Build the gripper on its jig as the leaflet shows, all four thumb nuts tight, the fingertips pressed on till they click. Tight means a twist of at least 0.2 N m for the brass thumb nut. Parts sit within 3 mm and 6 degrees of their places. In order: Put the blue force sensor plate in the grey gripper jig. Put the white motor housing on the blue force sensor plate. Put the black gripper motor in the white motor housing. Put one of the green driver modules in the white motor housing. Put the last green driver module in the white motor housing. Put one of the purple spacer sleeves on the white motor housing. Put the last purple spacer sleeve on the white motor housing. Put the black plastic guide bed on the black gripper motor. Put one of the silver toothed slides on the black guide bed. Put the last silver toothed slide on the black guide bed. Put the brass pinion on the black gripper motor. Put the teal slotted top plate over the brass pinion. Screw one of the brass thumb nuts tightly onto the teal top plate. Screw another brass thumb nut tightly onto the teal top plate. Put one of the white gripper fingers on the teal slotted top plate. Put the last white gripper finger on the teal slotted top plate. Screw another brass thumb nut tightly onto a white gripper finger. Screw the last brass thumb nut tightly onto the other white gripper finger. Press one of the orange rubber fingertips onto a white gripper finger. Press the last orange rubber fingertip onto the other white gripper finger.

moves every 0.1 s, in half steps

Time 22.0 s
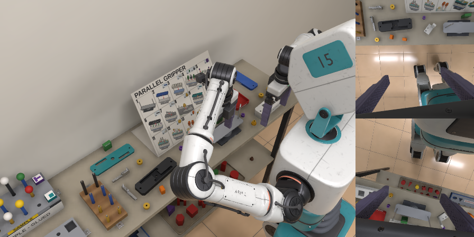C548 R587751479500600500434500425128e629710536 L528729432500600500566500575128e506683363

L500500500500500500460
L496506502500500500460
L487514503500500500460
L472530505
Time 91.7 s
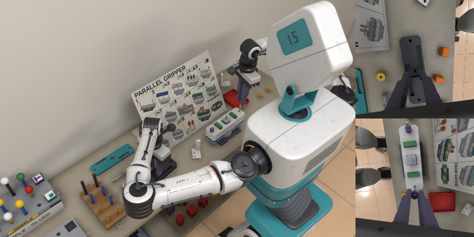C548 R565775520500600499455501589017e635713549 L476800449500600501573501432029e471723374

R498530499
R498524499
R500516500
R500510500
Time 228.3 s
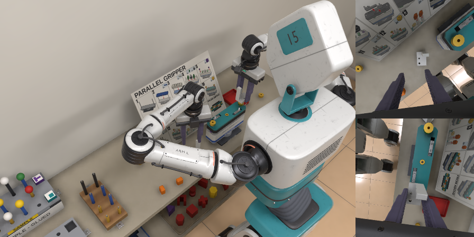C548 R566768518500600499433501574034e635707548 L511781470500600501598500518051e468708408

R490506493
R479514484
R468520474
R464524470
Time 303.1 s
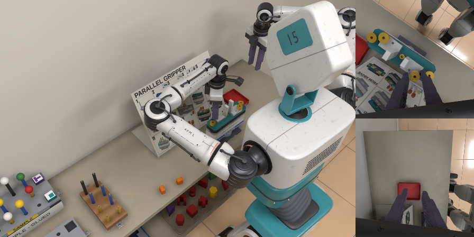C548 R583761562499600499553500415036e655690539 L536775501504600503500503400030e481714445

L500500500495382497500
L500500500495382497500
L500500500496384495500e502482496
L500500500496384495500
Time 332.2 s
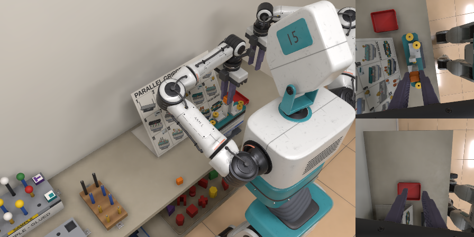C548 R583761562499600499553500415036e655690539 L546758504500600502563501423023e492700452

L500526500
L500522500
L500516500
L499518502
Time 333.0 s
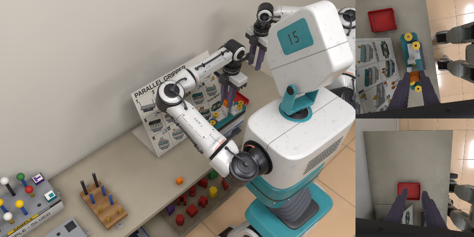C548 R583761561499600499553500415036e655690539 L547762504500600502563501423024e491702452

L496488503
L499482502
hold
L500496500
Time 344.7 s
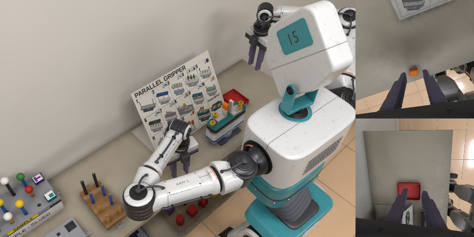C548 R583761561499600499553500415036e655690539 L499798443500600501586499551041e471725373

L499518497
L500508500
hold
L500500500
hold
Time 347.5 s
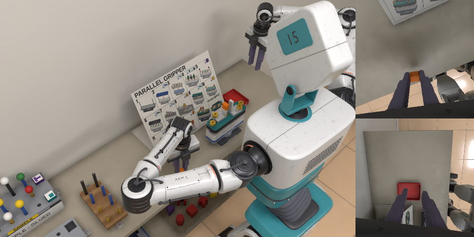C548 R583761561499600499553500415036e655690539 L501796448500600501591500542023e469723378

L543420586498542499500
L556422591500550500500
L566424589501554498500
L573426586501554498500e520446621
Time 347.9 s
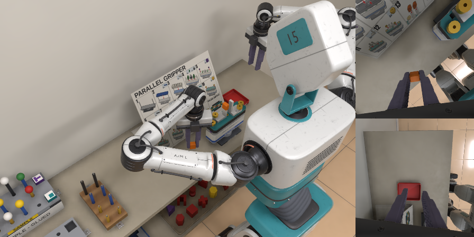C548 R583761562499600499553500415036e655690539 L514779468500600500600500505023e467713405

L575428585501554498500e532446616
L578428584503556499500e542452610
L578428584503556499500
L579430582503556499500
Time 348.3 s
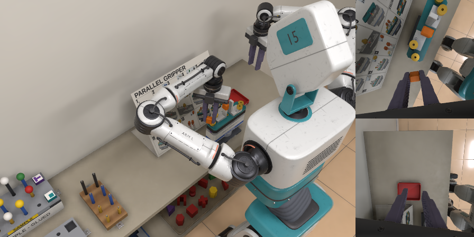C548 R583761562499600499553500415036e655690539 L531763486500600500593500464023e476702430

L577436581503554499500
L571446576503548499500
L564458567503542499500e564480567
L554472560503536499500e558486553
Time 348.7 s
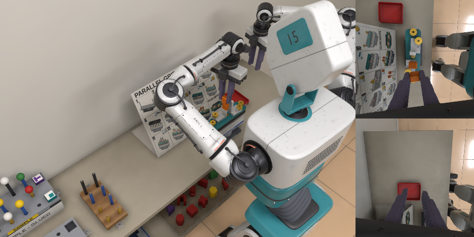C548 R583761562499600499553500415036e655690539 L546752502501600500575499433023e490697449

L546482551503530499500e549494544
L534494538503522499500e535500532
L524504528503516499500
L512514515
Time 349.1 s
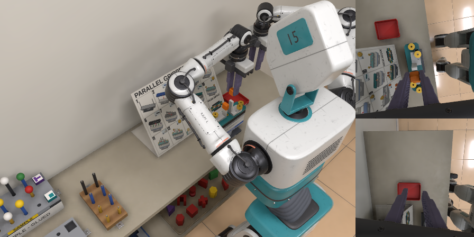C548 R583761562499600499553500415036e655690539 L553751510501600501563500423023e499696457

L504516505
hold
L498502499500500500500
hold
hold
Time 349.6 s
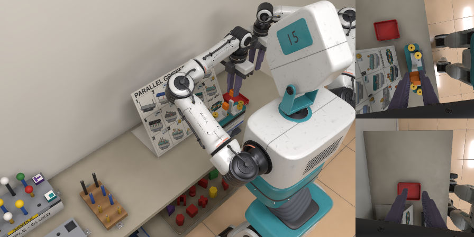C548 R583761562499600499553500415036e655690539 L553753510501600501563500422023e499697457

L500510500
L500518500
L498526499
L498530499
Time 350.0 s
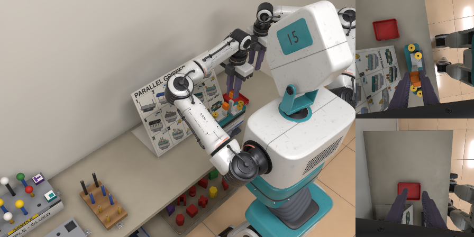C548 R583761562499600499553500415036e655690539 L553756510501600501563500423023e498699458

L500524500
L502514501
L500506500
hold
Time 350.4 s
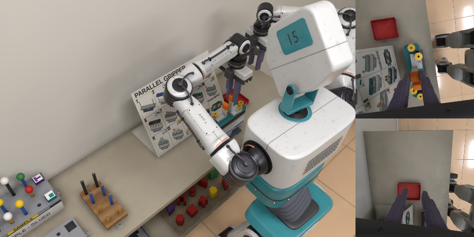C548 R583761562499600499553500415036e655690539 L553760510501600501563500422023e498701458

hold
hold
L500504500
L502508501
L502512501
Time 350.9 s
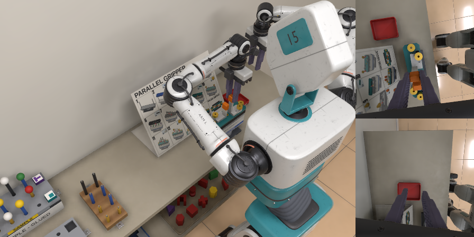C548 R583761562499600499553500415036e655690539 L553761510501600501563500422024e498702458

L500514500
L500514500
L500510500
L500506500
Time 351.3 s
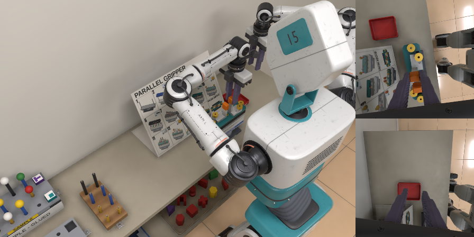C548 R583761562499600499553500415036e655690539 L553764510501600501563500422024e497703458

hold
hold
hold
L500506500
L500514500
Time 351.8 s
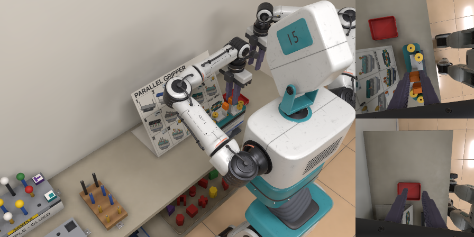C548 R583761562499600499553500415036e655690539 L553764510501600501563500422024e497703458

L500518500
L500516500
L501520498
L501524498e500502500
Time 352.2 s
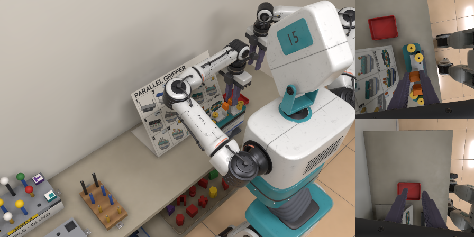C548 R583761561499600499553500415036e655690539 L553766510501600502563500423024e497704459

L501524498e500502500
Le497508501
L501524498
hold
hold
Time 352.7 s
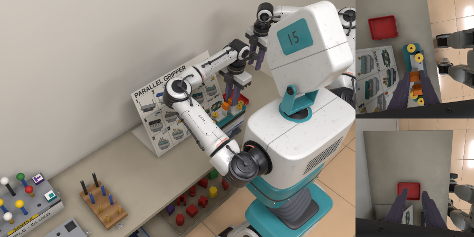C548 R583761561499600499553500415036e655690539 L553766510501600501563500423024e497703458

L501516498
L501508498
L501500498
L501494498
L500494500
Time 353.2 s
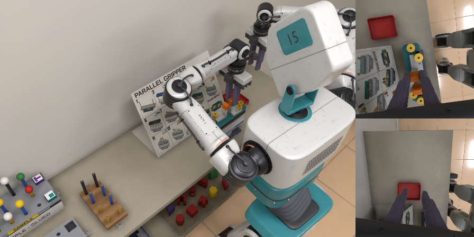C548 R583761562499600499553500415036e655690539 L553766510501600501563500423024e497703458

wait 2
L500494500500500500540
L500494500500500500540
L500494500500500500540
L500496500500500500540
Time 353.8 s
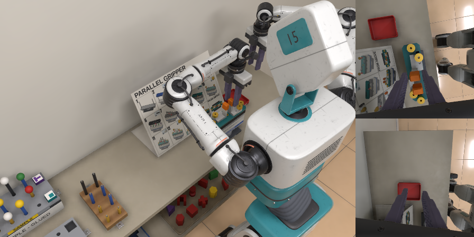C548 R583761562499600499553500415036e655690539 L553765510501600501563500422047e497703458

L500502500500500500523
hold
hold
hold
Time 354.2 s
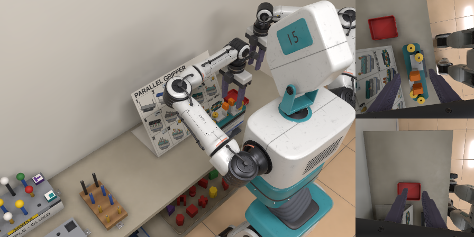C548 R583761562499600499553500415036e655690539 L553765510501600501563500423070e497703458

L500494500
L500484500
L497474494
L490470485
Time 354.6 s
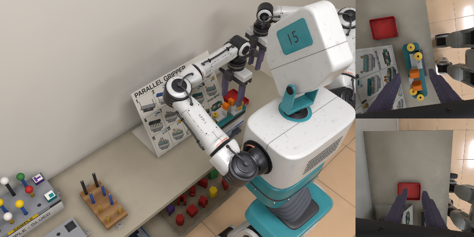C548 R583761562499600499553500415036e655690539 L552761509501600501563500422070e497702458

L476470467
L460472443500498500500
L447476420499496502500e443484432
L441480401499496502500
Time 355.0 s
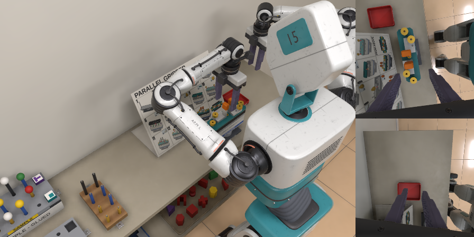C548 R583761562499600499553500415036e655690539 L543755495501600502565501424070e488699448

L442482395499496502500
L445484399497496501500
L449488408
L458490421497498501500
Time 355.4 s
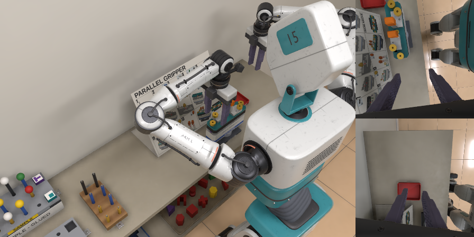C548 R583761562499600499553500415036e655690539 L532752474500600502566501425070e476700428

L465492434497498501500e476504433
L473494448e482502443
L481496463
L488498476
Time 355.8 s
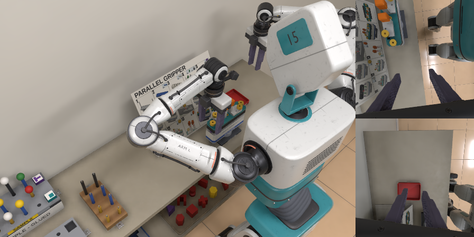C548 R583761561499600499553500415036e655690539 L526751464500600501567501426070e472701415

L493500487
hold
hold
L500500500
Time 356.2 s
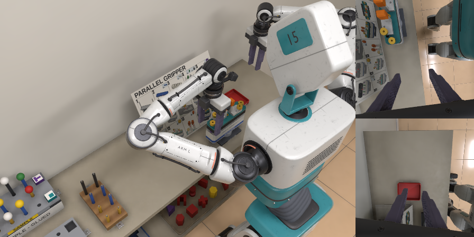C548 R583761562499600499553500415036e655690539 L526751463500600501567501426070e471701414

hold
hold
hold
hold
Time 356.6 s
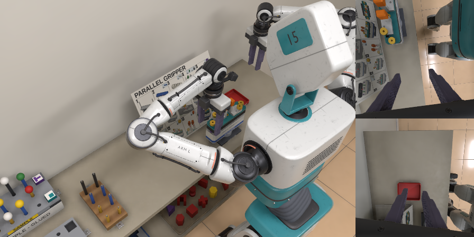C548 R583761562499600499553500415036e655690539 L526751463500600501567501426070e471701414

hold
hold
hold
hold
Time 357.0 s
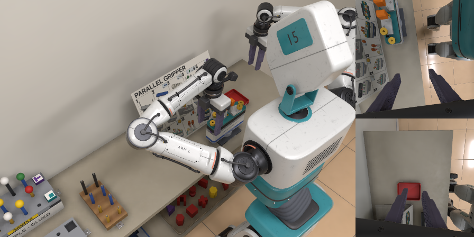C548 R583761562499600499553500415036e655690539 L526751463500600501567501426070e471701414

done
